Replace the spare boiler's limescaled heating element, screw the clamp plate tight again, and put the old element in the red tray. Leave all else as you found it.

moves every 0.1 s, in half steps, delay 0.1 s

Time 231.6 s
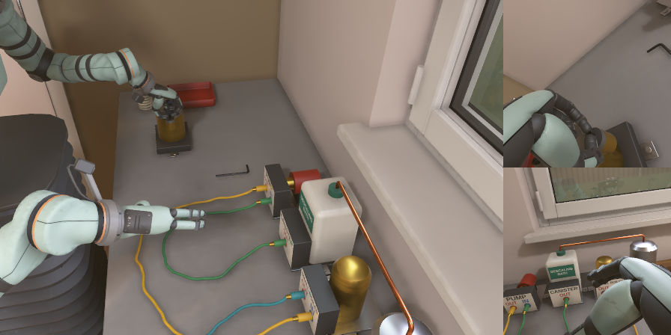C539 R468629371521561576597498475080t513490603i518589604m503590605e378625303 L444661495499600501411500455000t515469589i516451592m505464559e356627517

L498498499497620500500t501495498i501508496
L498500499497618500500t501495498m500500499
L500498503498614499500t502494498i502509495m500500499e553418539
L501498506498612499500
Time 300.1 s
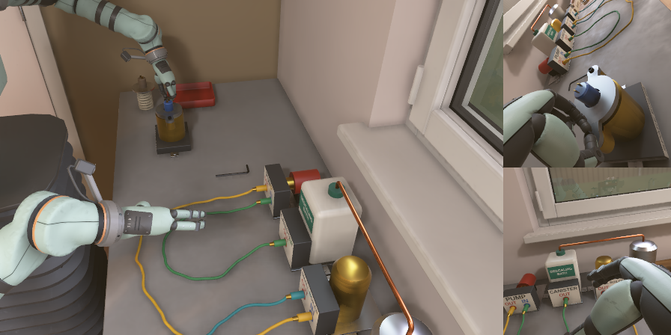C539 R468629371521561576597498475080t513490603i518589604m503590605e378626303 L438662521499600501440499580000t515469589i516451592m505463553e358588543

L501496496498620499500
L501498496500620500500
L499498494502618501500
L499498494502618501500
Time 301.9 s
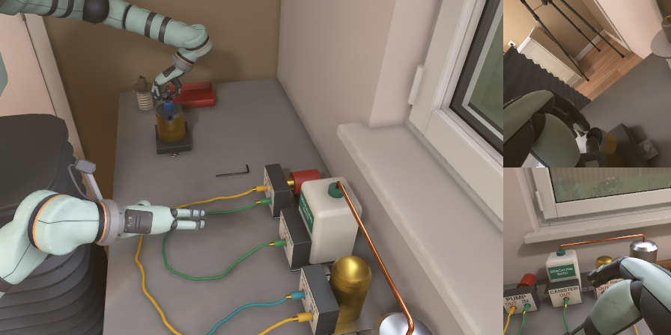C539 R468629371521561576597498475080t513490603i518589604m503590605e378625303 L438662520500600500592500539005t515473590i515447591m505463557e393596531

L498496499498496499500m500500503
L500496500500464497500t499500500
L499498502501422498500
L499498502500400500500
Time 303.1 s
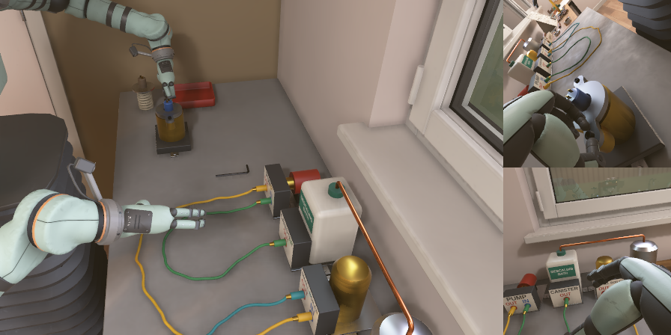C539 R468629371521561576597498475080t513490603i518589604m503590605e378625303 L438662521499600501450498587005t514473590i515447591m505464562e362591542

L497496500501412498500
L496496495498418499500e470486503
L497496490497420498500e452548485
L498498496500416497500e448584469
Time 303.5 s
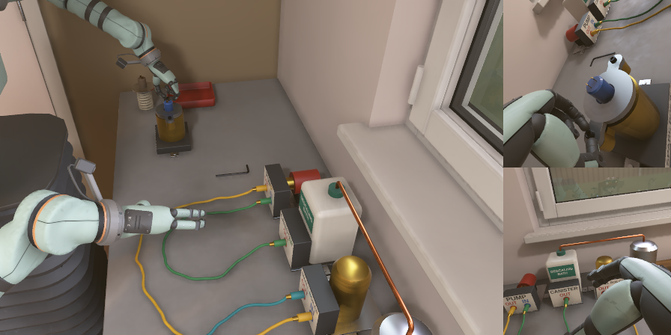C539 R468629371521561576597498475080t513490603i518589604m503590605e378625303 L438662521499600501406499535005t514473590i515448591m505464562e354585543

L498496503503408500500
L498496503503398500500
L498496503503392500500
L499498502503392500500e525618419
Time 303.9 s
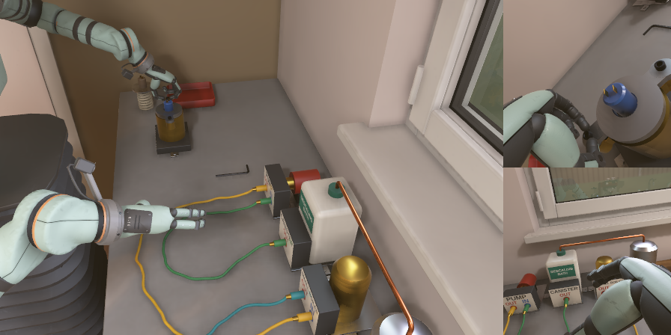C539 R468629371521561576597498475080t513490603i518589604m503590605e378626303 L438662521499600499405499468005t514473590i515448591m505464562e346604535

L498498499503392500500
L498498496503394502500i500501500
L498498496503426502500t500496500i500505500
L498498496502470504500
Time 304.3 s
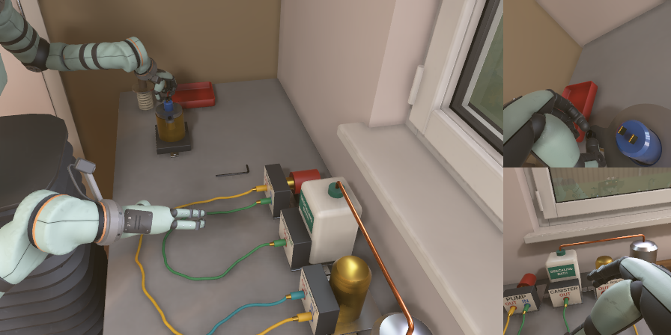C539 R468629371521562576597498475080t513490603i518589604m503590605e378626303 L437662522501600499458499409005t514473590i515448591m505464562e354628515

Lt500496500i500505500
L498500499502500501500t500497500i500499500
Li500499500
L497500498500500500500t501498498i501505498
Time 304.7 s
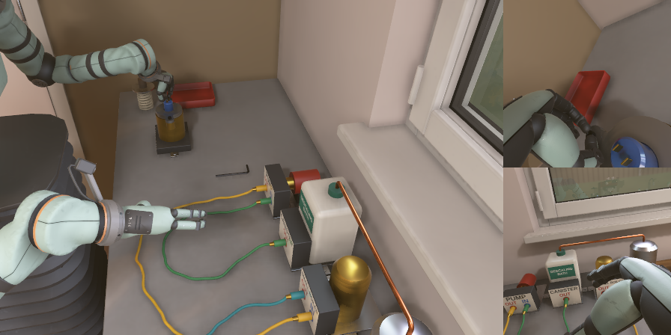C539 R468629371521561576597498475080t513490603i518589604m503590605e378626303 L438662521500600500471500404000t514469591i515451592m505464562e358632509

Lm500500498
hold
Lm500500498
Lm500500498
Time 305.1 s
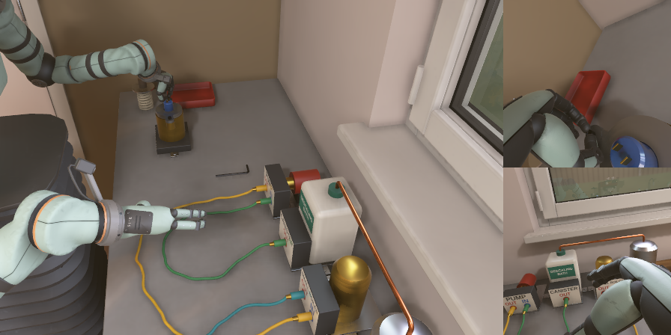C539 R468629371521561576597498475080t513490603i518589604m503590605e378626303 L437662521500600500471500404000t515469590i515451592m505464561e358632509

hold
hold
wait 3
L500498500500550500500
L500498500500600500500
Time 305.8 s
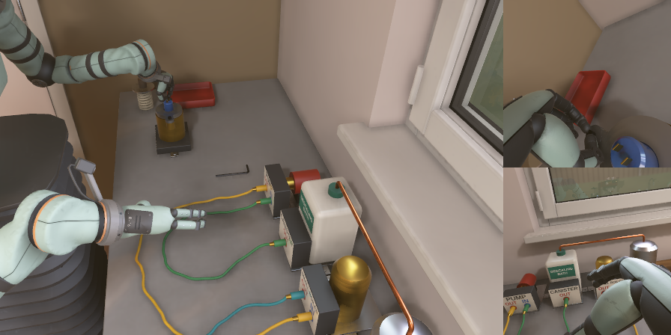C539 R469629371521561576597498475080t513490603i518589604m503590605e378626303 L438662521500600500467500406000t515469590i515451592m505464559e358632509

L498498499499618502500
L498498499497620500500t500496499i501505498
L498498499497620500500i501506497
L498498496497618500500t500495498i501507496m500500499
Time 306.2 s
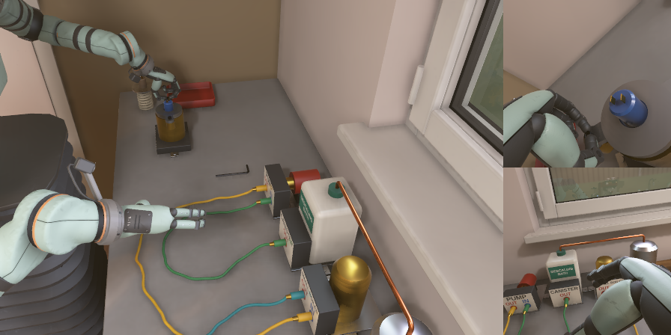C539 R468629371521561576597498475080t513490603i518589604m503590605e378626303 L438662521499600500406499465000t515469590i516452592m505464559e347609532

L498496499498602499500i501507497e541376552
L499494504498586499500t500497499i501505498
L500494510500580500500t500499500i501502499e539456514
L501494508500590500500i500502499e530516497
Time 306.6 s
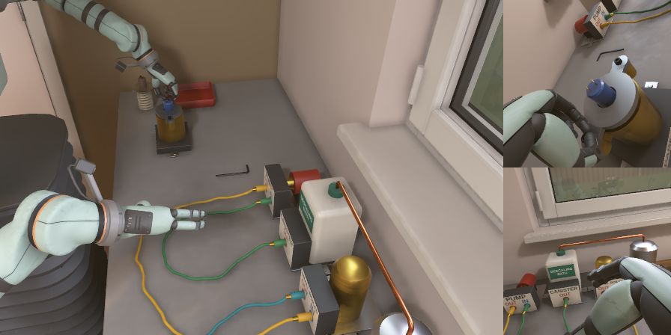C539 R469629371521561576597498475080t513490603i518589604m503590605e378626303 L438663520498600501407498537000t516467589i516454591m505464558e353585543

L502494507498606499500m500500501
L503494502497616498500
L504494501497618498500t498498498i501504497
L504494501498620499500t498496498i501506497m500499500
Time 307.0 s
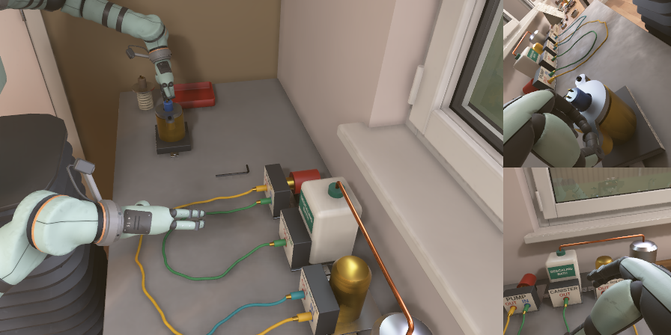C539 R468629371521561576597498475080t513490603i518589604m503590605e378625303 L438663521500600501462499592000t517468590i515453592m505464559e362591542

L504494498500620500500
L505494496502620501500t498495498i501508497m500500499
L504494495500620500500t498494497i501508496m500500499
L504494495500620500500
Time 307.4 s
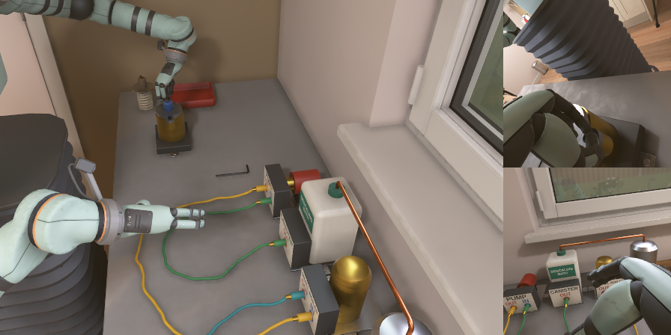C539 R468629371521562576597498475080t513490603i518589604m503590605e378625303 L437663521500600500548500588000t517468590i516454592m505463558e381596537

L504494495500614500500t498494497i501506496m500500499
L505494494500574500500t499498499i501502499m499500500
L503494492500528500500t499501500i500499500m500500501
Lt499503500i500498500
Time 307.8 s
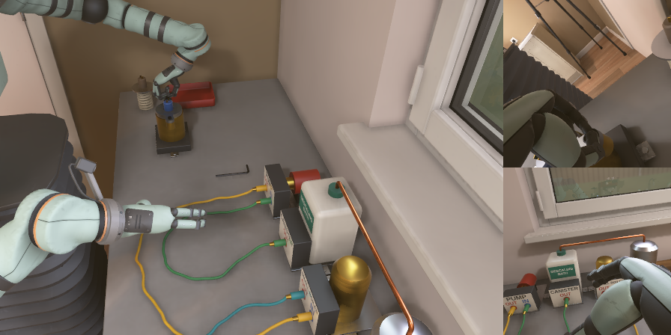C539 R468629371521562576597498475080t513490603i518589604m503590605e378625303 L438662521500600500592500540000t518467590i516454592m505463557e392596532

L503494492500502500500t498503500i499498500
Lt499503500i499497500
Lt499505501i499495500
Lt500503500i499495500
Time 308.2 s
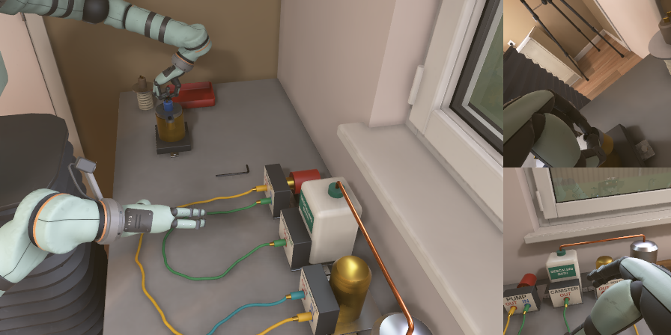C539 R468629371521562576597498475080t513490603i518589604m503590605e378625303 L438663521500600500592500539000t517471590i515452592m505463558e393596532

Li499495500
hold
Lt499500500m500500502
Lt498500500i500501500m500500503
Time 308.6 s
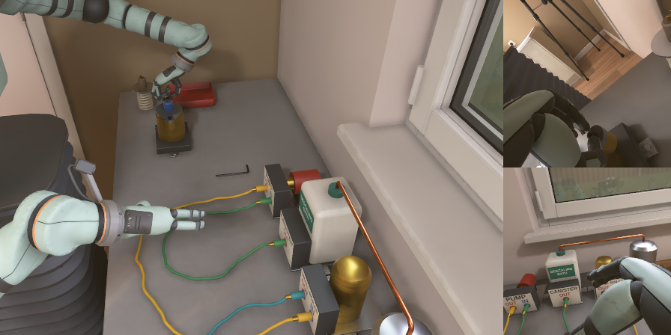C539 R468629371521561576597498475080t513490603i518589604m503590605e378625303 L438662520500600500592500539005t517473590i515447592m505463558e393596531

Li500501500m500500503
Lt499500500
hold
L498498499500496500500m500500501
L497498500500460500500
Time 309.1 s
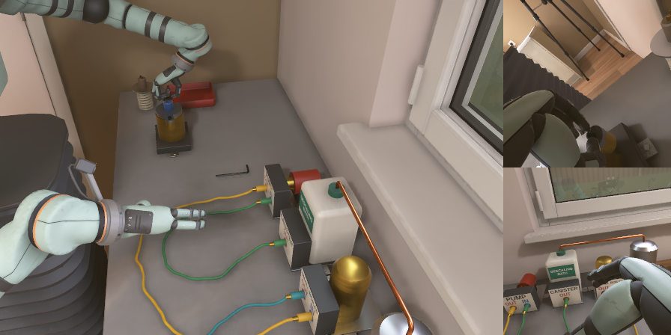C539 R469629371521561576597498475080t513490603i518589604m503590605e378625303 L438662521500600500592500539005t515473590i515448592m506463561e393596531

L497498500501418498500
L497496500501398498500
L499496502500394500500
L498498503498394499500
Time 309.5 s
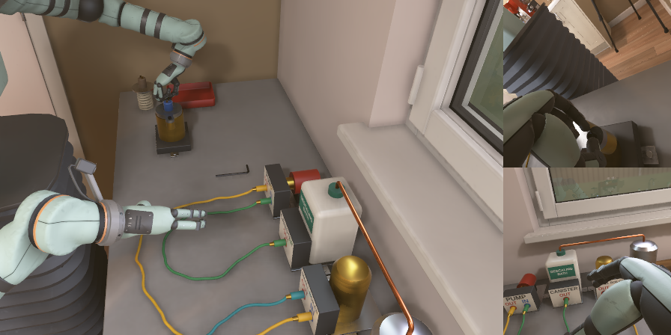C539 R469629371521561576597498475080t513490603i518589604m503590605e378625303 L438662520500600501562499579005t515473590i515448592m506464562e387596535

L499498502498394499500
L499496502501394498500
L499496502501392498500e416476523
L497498500500392497500
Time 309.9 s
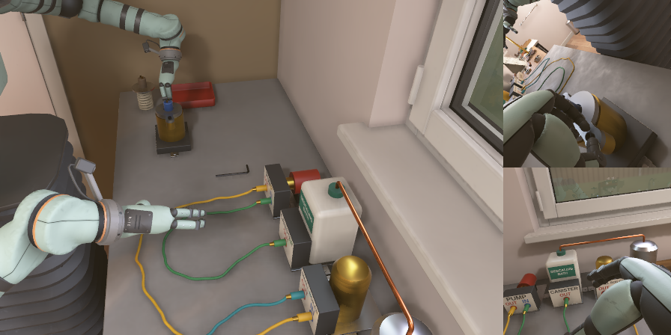C539 R468629371521561576597498475080t513490603i518589604m503590605e378625303 L438662521499600501487499599005t515473590i515448592m506464562e370595540

L499498502500396497500
L497496500500404497500
L496496499501414498500
L496496495498422499500e473484503
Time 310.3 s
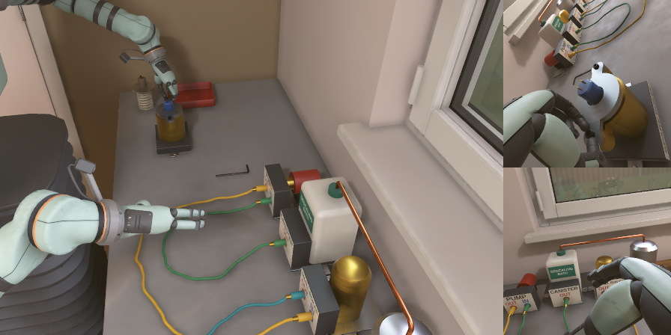C539 R468629371521561576597498475080t513490603i518589604m503590605e378626303 L438662522499600501421499561005t515473590i515448592m506464562e356586543

L499498492498422499500e455548484
L498498496501416498500
L498496503501406498500e459600458
L499496504501398498500
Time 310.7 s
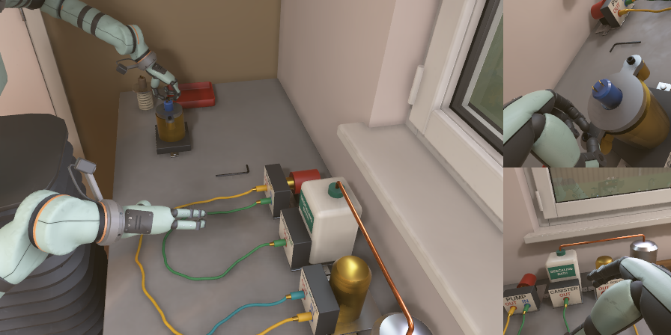C539 R469629371521561576597498475080t513490603i518589604m503590605e378625303 L438662521499600500400499505005t515473590i515448591m506464562e348592541

L498498503503394500500
L497498500503392500500
L500498497503392500500
L500498497503394502500i500501500
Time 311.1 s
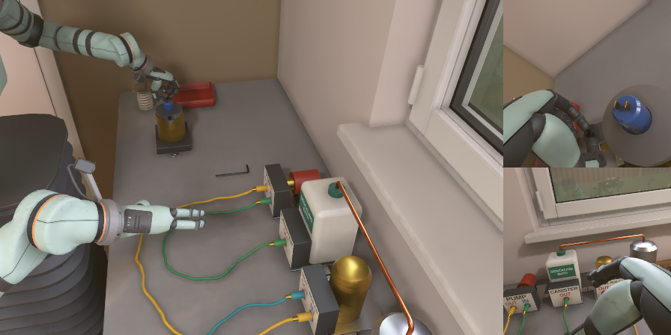C539 R468629371521562576597498475080t513490603i518589604m503590605e378626303 L437662521500600499426499433005t515473590i515448592m506464562e348616528

L498498496502426504500t500496500i501505500
L498498496503468502500
Li500503500
Lt500497500i500499499
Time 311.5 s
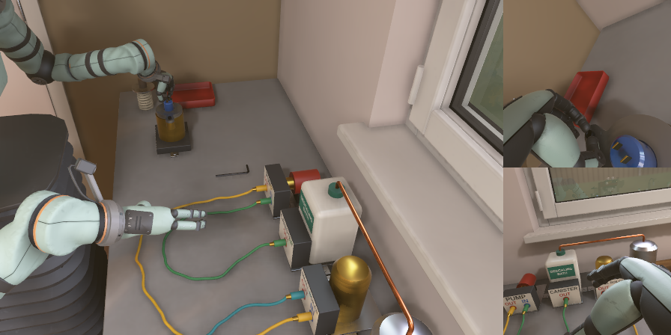C539 R469629371521561576597498475080t513490603i518589604m503590605e378626303 L438662521500600500471500404001t515471590i515450592m506464562e357632511

L497498498t500498498i501505497
Lt501493495i502510494m500500498
Lt501492495i502512494m500500497
Lt501494497i502510495
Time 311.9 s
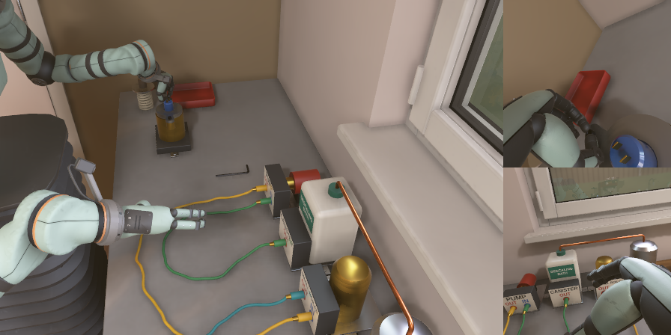C539 R468629371521561576597498475080t513490603i518589604m503590605e378626303 L437662521500600500471500404000t515469589i515451591m506463562e357632510

Lt501492496i502511494m500500497
Lt501491495i502513493
Lt501489494i502514492m500500497
Lt501488493i503515491
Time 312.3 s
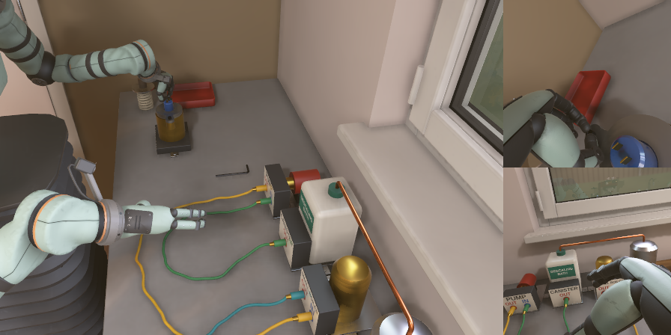C539 R468629371521561576597498475080t513490603i518589604m503590605e378626303 L437662521500600500471500404000t515469589i515451592m506463558e357632510

L498498496499502502500m500500497
L498498499499536502500
L500498500500584500500m500500498
L498498499500610500500t502490494i503513492m500499498
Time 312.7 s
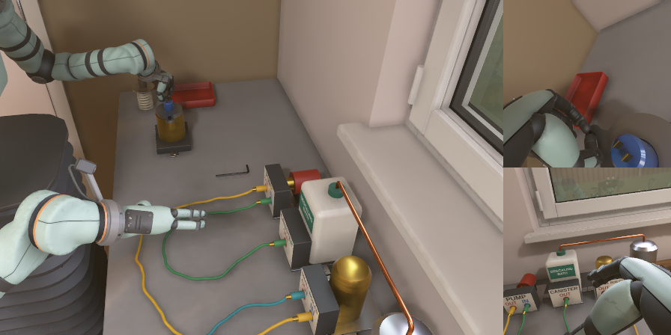C539 R469629371521561576597498475080t513490603i518589604m503590605e378626303 L437662521499600500461500408000t515469590i515451592m506463555e355629514

L498498499497618500500t502488493i503514491
L500500497497620500500
L499500494499620502500
L499498494500608500500e539374556
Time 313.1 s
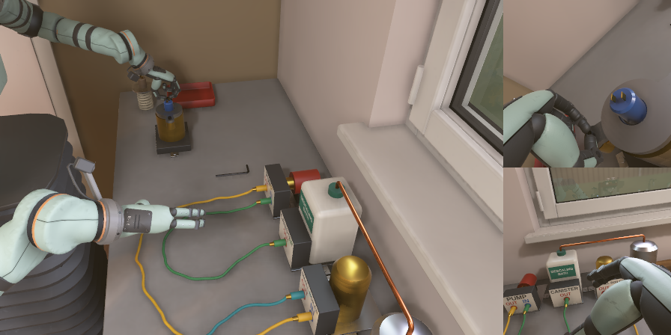C539 R468629371521561576597498475080t513490603i518589604m503590605e378626303 L438662522499600500405499469000t514469590i515451592m506462553e346604535

L497498498498590499500
L498496503500580500500
L499498504502586501500e530504500
L502496501500602500500
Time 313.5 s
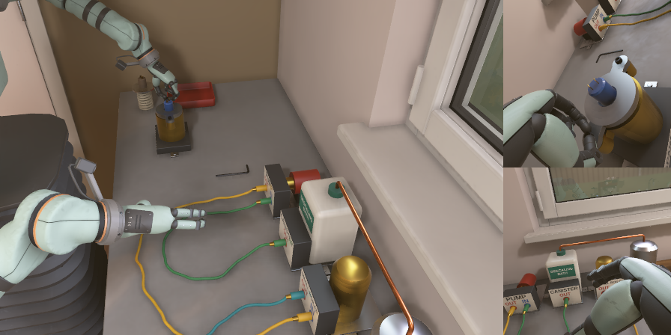C539 R469629371521562576597498475080t513490603i518589604m503590605e378626303 L438662521499600500408499540000t514469589i515451592m506462553e355583544

L500496500497614498500
L500496497497618498500
L500496497498620499500
L501496496500620500500
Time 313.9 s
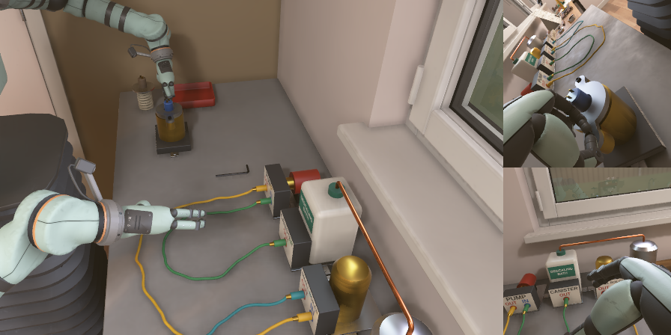C539 R468629371521562576597498475080t513490603i518589604m503590605e378625303 L438662521500600500466500594000t514469590i515451592m506462553e365592541

L499496494500618500500
L498496496500618500500
L498496496503620500500
L498496496503620500500
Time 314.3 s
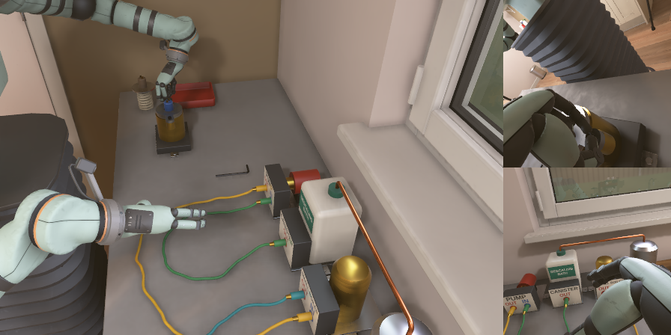C539 R469629371521562576597498475080t513490603i518589604m503590605e378625303 L438662521500600499552501586000t515470590i516452592m506462553e384596535

L498496496500590500500t501493497i501506497
L498496496499540502500t499500500i500499500
L498496496500510500500t499501500
Lt500502500i500498500
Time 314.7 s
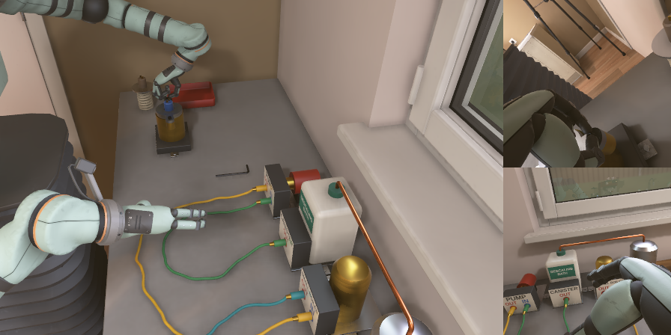C539 R469629371521561576597498475080t513490603i518589604m503590605e378625303 L438662521500600500592500540000t515470590i516453592m506462553e392596532

L498498499t500503500i500497500
Li500497500
hold
Li499498500m500501504
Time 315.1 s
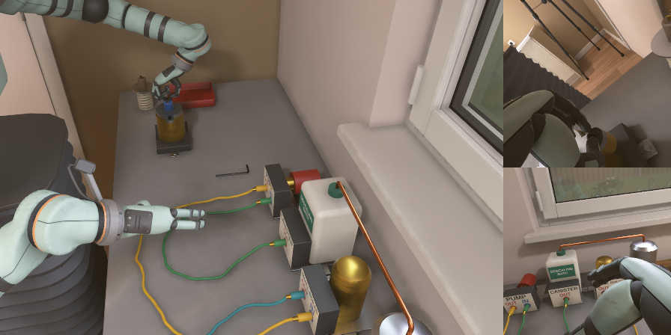C539 R468629371521561576597498475080t513490603i518589604m503590605e378625303 L438662520500600500592500539004t515473590i516450592m506462553e392596532

Lm500502506
Lm500501506
Lm500500505
Lm500499504
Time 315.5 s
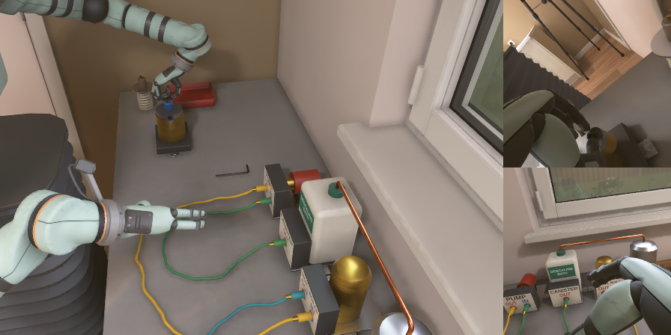C539 R468629371521561576597498475080t513490603i518589604m503590605e378625303 L438662520500600500592500539006t515474590i515448592m506464559e392596532

hold
L498496499500470500500
L500496500500422500500
L499498502500392500500
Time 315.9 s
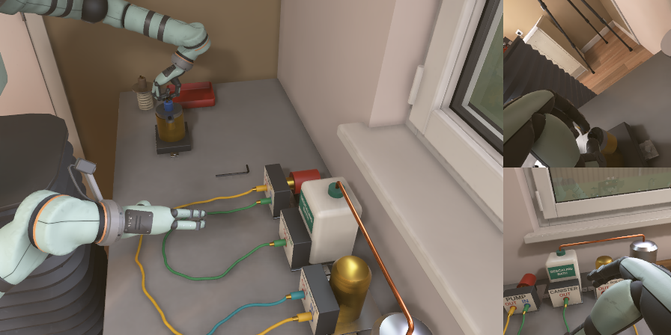C539 R469629371521561576597498475080t513490603i518589604m503590605e378625303 L438662520500600500584500554006t515474590i515447592m506463562e392596532

L498498503500382500500
L498498503500380500500
L500496503498382499500
L499496502500382497500e408480527
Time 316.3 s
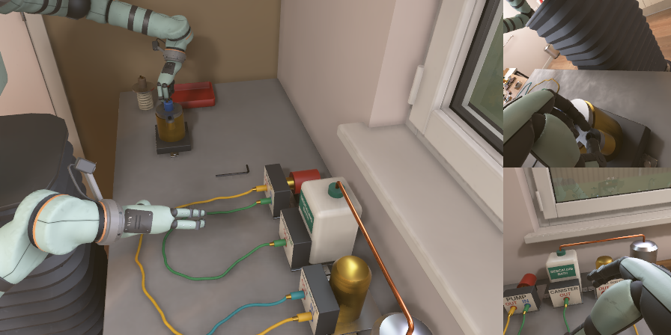C539 R468629371521561576597498475080t513490603i518589604m503590605e378625303 L438662521499600501512500599006t515474590i515447592m506463562e378595537

L499496502501382498500i500501500
L497496500500412497500t500495500i501505500
L498496499498460496500
Li501505500
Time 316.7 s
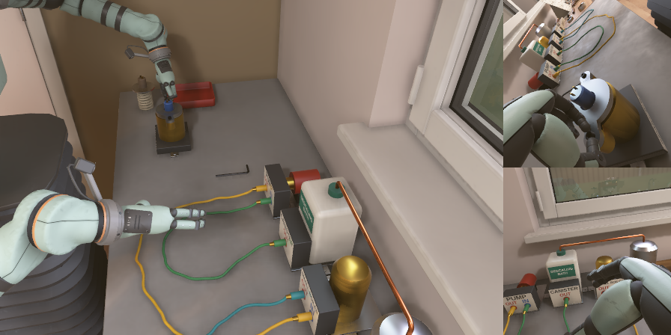C539 R468629371521561576597498475080t513490603i518589604m503590605e378625303 L438662521500600500443500582003t515472590i515450592m506463562e361590542

Lt500497500i500500499
Lt500499499i500504498
Lt501493495i502509494m500500498
Lt502487491i503515491m500500497
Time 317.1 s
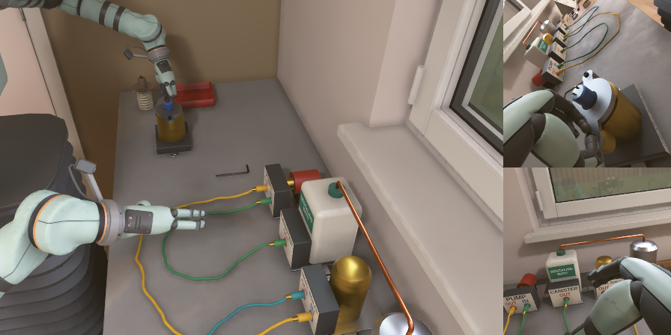C539 R469629371521561576597498475080t513490603i518589604m503590605e378625303 L438662521500600500442500582000t515470590i515452592m506463562e360590542

Lt501488493i502514492
Lt502486492i502514491m500500497
Lt501490494i501510494
Lt501494496i501507496m500500497
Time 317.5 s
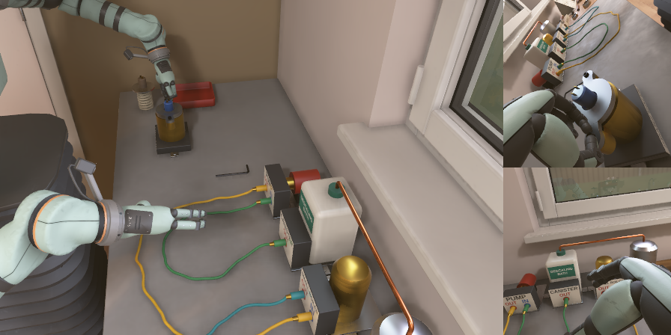C539 R468629371521561576597498475080t513490603i518589604m503590605e378625303 L438662521500600500443500582000t515470590i515452592m506463558e360590542

hold
Lt501492495i502509495m500500497
Lt501490494i502511494
Lt501488493i502512493m500500498
Lt501487492i502513491m500499498
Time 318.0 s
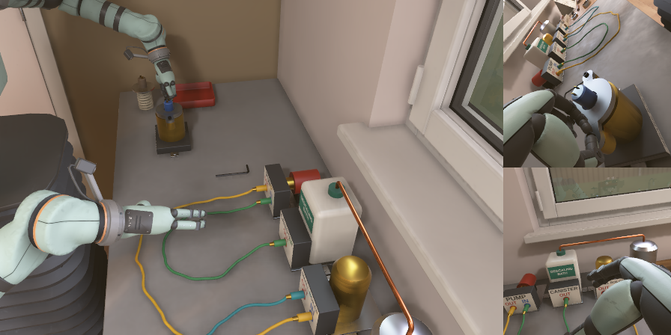C539 R469629371521561576597498475080t513490603i518589604m503590605e378625303 L438662521500600500443500582000t515470590i516452592m506463555e360590542

Lt502485491i503515490
hold
hold
L497498500500548503500
L498498499500598503500
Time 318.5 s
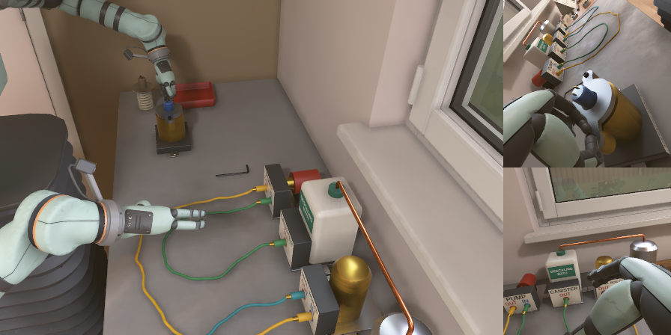C539 R469629371521561576597498475080t513490603i518589604m503590605e378625303 L438662521500600500443500582000t515470590i516452592m506462553e360590542

L500498497500618500500
L500498497498620499500
L498498496500620500500
L498498496500620500500
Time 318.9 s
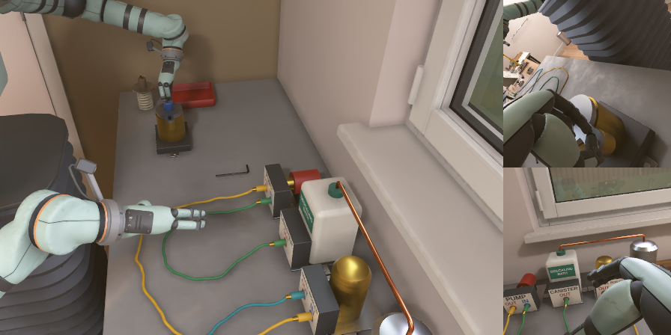C539 R469629371521562576597498475080t513490603i518589604m503590605e378625303 L438662521500600500519500598000t515470590i515452592m506462553e377595538

L498498496500618500500
L497498498500610500500t501488493i502511493
L498498496502570501500t500496498i501504498
L500498497502526501500t500501500i500499500
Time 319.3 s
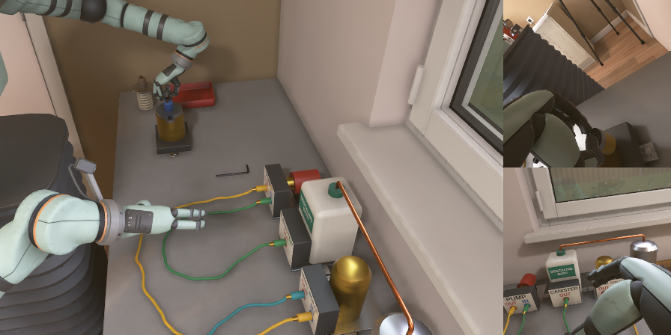C539 R469629371521561576597498475080t513490603i518589604m503590605e378625303 L438662521500600499587500549000t515470590i516453592m506462553e391596532

Li499498500
L498498499t500502500i499497500
Lt499503500i499497500
Lt499503500
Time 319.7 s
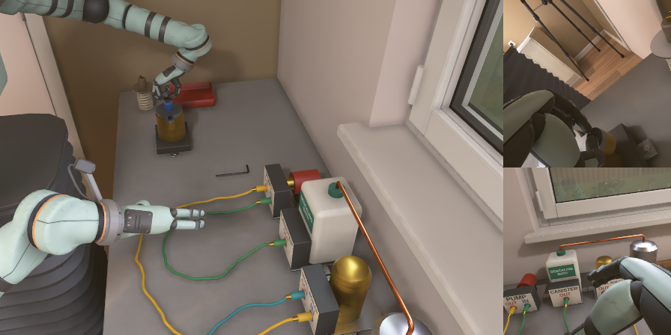C539 R468629371521561576597498475080t513490603i518589604m503590605e378625303 L438662521500600500592500539003t515471590i516451592m506462553e393596531

Lt500502500i500498500m500500501
Li500499500m500501504
Lm500500505
Lm500500505
